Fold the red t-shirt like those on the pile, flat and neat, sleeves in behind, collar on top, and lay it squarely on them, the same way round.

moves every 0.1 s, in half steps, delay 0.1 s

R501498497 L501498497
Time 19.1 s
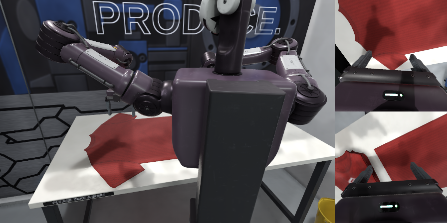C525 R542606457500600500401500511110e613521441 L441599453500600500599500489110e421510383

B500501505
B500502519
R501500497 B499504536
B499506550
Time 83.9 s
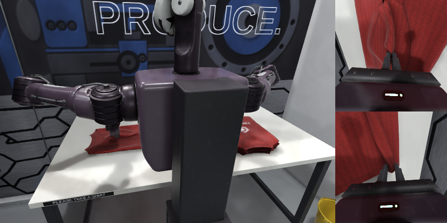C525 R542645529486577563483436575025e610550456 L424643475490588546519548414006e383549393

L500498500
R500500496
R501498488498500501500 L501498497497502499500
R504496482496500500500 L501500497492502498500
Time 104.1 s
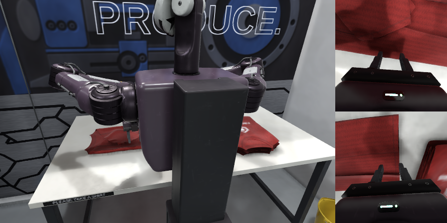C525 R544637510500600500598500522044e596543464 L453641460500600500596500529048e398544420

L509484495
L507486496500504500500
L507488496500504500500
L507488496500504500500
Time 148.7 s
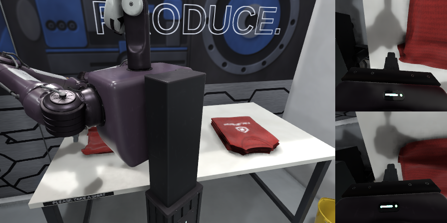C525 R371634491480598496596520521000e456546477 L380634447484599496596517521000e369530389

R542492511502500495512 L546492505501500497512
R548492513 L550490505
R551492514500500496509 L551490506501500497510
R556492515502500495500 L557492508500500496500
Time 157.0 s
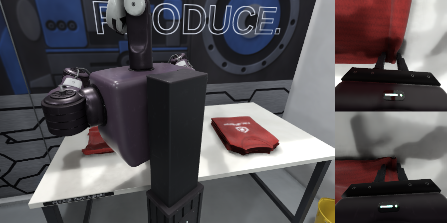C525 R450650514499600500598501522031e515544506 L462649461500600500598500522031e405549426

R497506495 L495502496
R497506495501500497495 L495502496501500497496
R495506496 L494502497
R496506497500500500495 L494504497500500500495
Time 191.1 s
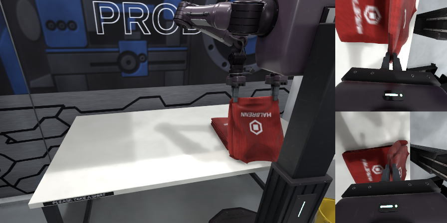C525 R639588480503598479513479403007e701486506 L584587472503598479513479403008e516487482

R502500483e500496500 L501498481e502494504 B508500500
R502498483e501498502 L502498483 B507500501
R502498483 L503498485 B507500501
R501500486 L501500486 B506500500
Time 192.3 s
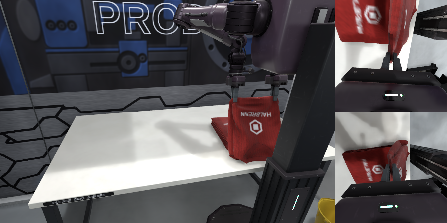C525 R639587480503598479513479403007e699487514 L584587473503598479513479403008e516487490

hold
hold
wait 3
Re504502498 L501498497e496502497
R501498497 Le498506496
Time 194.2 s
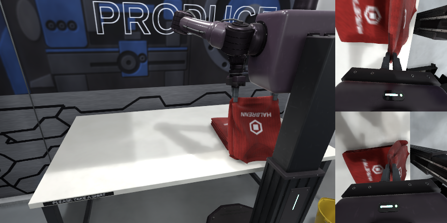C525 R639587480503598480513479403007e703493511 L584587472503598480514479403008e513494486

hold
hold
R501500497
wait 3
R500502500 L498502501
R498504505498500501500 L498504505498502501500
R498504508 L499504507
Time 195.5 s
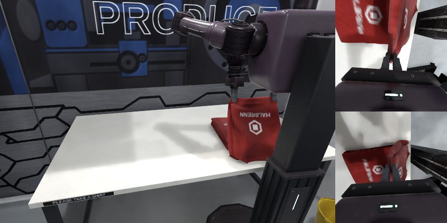C525 R639589483503597477514477404007e704494511 L584589475503597477513477404008e513495486

R497510515496500500500 L499510514496500500500
R497510515496500500500 L498510517496500500500
R500512516495502498500 L498512517496500500500
R498512517 L498512517495500498500
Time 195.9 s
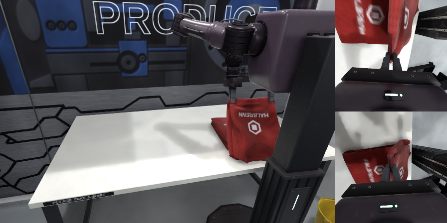C525 R638591486503597474514474404007e703496511 L583591479503597474513474404008e514496487

R496512518497500499500 L498512517
R496514518495500498500 L496514518496500500500
R497516520495500498500 L497516520496500500500
R497516520496500500500 L497516520495500498500
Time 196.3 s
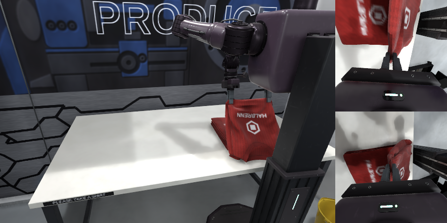C525 R637595491504595471513470405007e702498512 L583595483504596471513470405008e515498488

R497516520496500500500 L497516520495500498500
R497516520495500498500 L497516520495500498500
R497516520493500499500 L497516520496500500500
R497518520493500499500 L497518520494500501500
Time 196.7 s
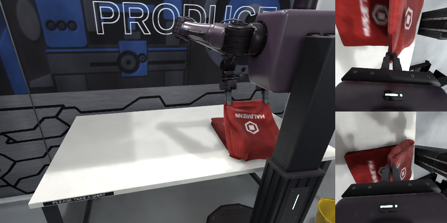C525 R637599496505594467513466407007e699500514 L582598488505594466513466407008e516501489

R498520522496500500500 L498520522493500499500
R500520521496500500500e479504507 L498520522495500498500e517506511
R497520520495500498500 L497520520495500498500
R497520520495500498500 L496520518495500498500
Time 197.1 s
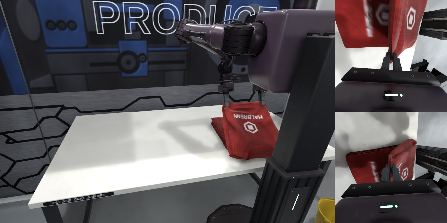C525 R636603501505592462513462409007e696502515 L582603493505592462513461409008e519503492

R497522520495500498500 L496522518496500500500
R496522518496500500500 L497522520496500500500
R499522519496500500500 L499522519495500498500
R501522518495500498500 L499522519495500498500
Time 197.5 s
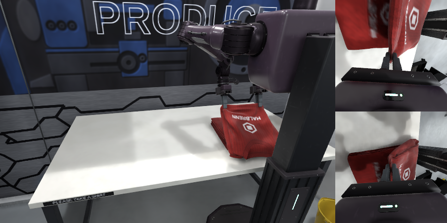C525 R635608505506591458512457410007e692505517 L581608498506590458512457410008e523505494

R498522517495500498500 L496520518495500498500
R498520517496500500500 L495520516496500500500
R497520515495500498500 L497520515496500500500
R499520514495500498500 L499520514495500498500
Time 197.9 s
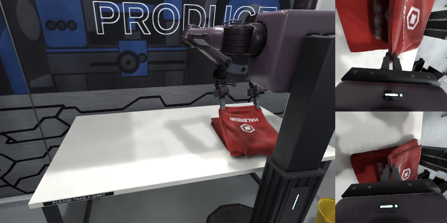C525 R635613510506589454512453412007e687508518 L580613502507588454512453412008e527509496

R499520514496500500500 L499520514493500499500
R499518514496500500500 L497518515496500500500
R499518514496500500500 L499518514496500500500
R498516513495500498500 L498516513496500500500
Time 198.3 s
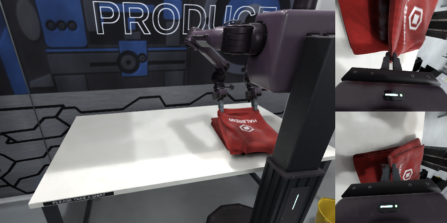C525 R634618513507586450512450414007e682511519 L580618506507586450512449415008e532512498

R498516513495500498500 L498516513496500500500
R498514513 L497516511497500499500
R499514510497500499500 L499514510497500499500
R499514507496500500500 L498512508496500500500
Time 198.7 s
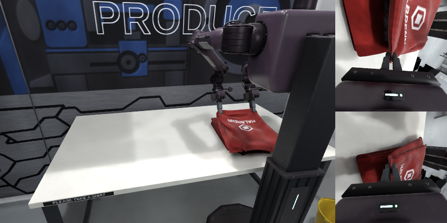C525 R634622517507584447512446416007e677515519 L579622509507585447512447416008e537515500

R499512507496500500500 L498512508
R499510507497500499500 L499510507497500499500
R500508504 L498508505497500499500
R500508504497500499500 L499506503497500499500
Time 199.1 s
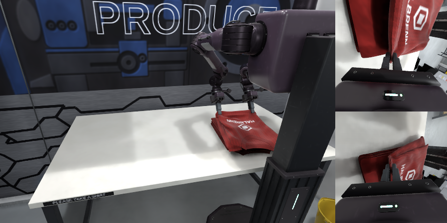C525 R633625519508583444511444418007e672517519 L579625512508583445512444418008e541518501

R500506504 L499506503
hold
hold
hold
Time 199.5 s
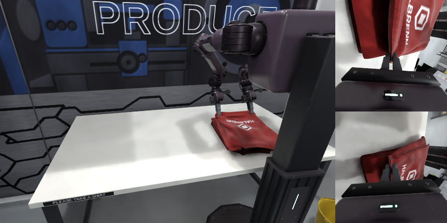C525 R633626520508582443511443419007e669519519 L579626513508582444511443419008e543519502

hold
hold
R500498500 L500498500
hold
hold
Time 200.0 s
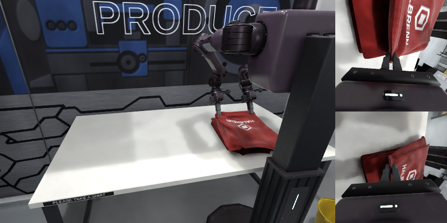C525 R633626521508582443511443419007e669519519 L579626513508582444511443419008e544519502

hold
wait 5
R502500499 L500500500497502499500
L501502502
R501500502 L501502502
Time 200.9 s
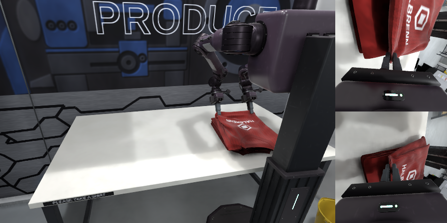C525 R633626521508582443511443419007e669519519 L579626514508582443511442419008e545520502

R502502504497500499500 L501502502498500501500
R502504504 L500502504
R500504504 L500502504497500499500
R501504506498500501500 L499504503
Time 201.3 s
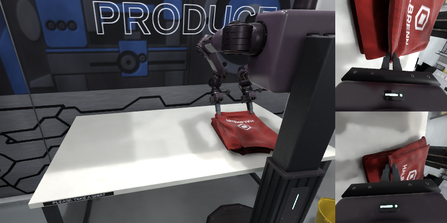C525 R633627522508581442511441420007e666520519 L579627515508581442511441420008e548521502

R500504504 L501506502
R500504504497500499500 L499506503498500501500
R502506504 L497504504
R501506502 L500504504497500499500
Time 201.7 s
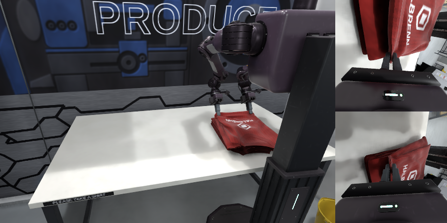C525 R633628524508580441511440421007e663522518 L579629516508580441511440421008e552523503

R502506504497500499500 L499506503
R499504503 L501504502
R498502501 L498504501
R502502499 L499502498497500499500
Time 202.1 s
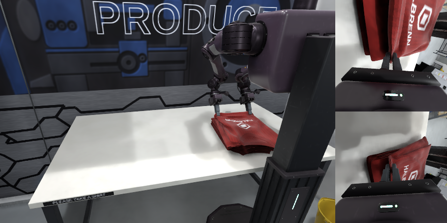C525 R633630525508579439511439422007e659524517 L579630518508579439510439421008e556525502

R502502499 L499502498
hold
hold
hold
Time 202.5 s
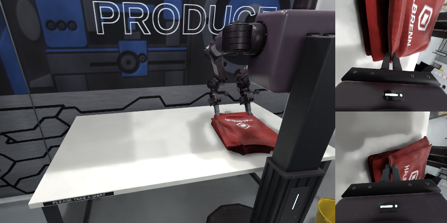C525 R633631526508579439511439422007e657525516 L579631519508578438510438422008e559527502

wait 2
L499498494
L498496492
hold
L499498494
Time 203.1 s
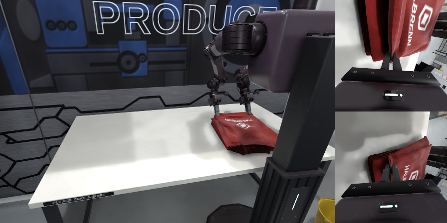C525 R633631526508579439511439422007e657525516 L579631519508578439510438422008e558526502

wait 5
R502498495500500500522 L499498494500500500520
hold
hold
hold
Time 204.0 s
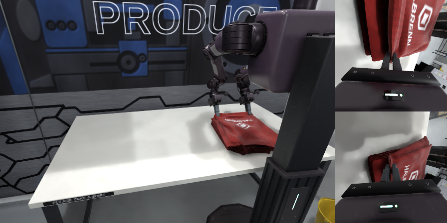C525 R633631526508579439511439422007e657525516 L579631518508578439510438422008e558526502

hold
hold
hold
hold
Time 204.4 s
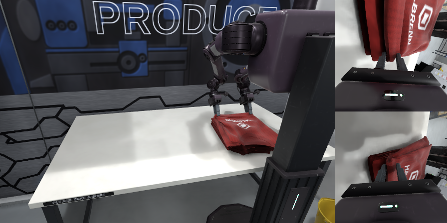C525 R633631526508579439511439422029e658525516 L579631518508578438510438422028e558526502

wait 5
R501498497 L501496497503500501500
R500496500 L500496500505498502500
R499496503504500500500 L497496504507498501500
R501494506507500501500 L497494506507500501500
